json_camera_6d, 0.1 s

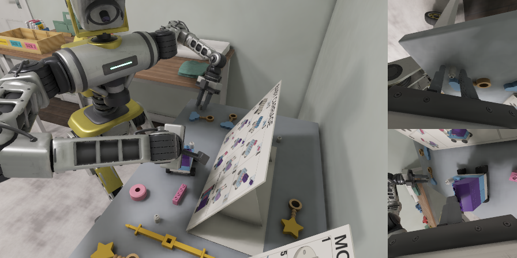R -41 50 692, 13 6 99, -11 99 -4, 0. L 34 -109 1057, -33 90 29, 69 44 -58, 30. Base. Camera 574, 0 -80 -61
{"right": {"position": [-0.041, 0.050, 0.692], "rotation": [0.986, 0.103, -0.134, -0.110, 0.993, -0.042], "gripper": 0.000}, "left": {"position": [0.034, -0.109, 1.057], "rotation": [0.644, -0.012, 0.765, 0.692, 0.435, -0.576], "gripper": 0.030}, "base": [0.000, 0.000, 0.000]}

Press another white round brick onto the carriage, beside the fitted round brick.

{"right": {"position": [-0.041, 0.050, 0.693], "rotation": [0.986, 0.103, -0.133, -0.110, 0.993, -0.043], "gripper": 0.000}, "left": {"position": [0.034, -0.109, 1.057], "rotation": [0.644, -0.012, 0.765, 0.692, 0.436, -0.576], "gripper": 0.000}, "base": [0.000, 0.000, 0.000]}
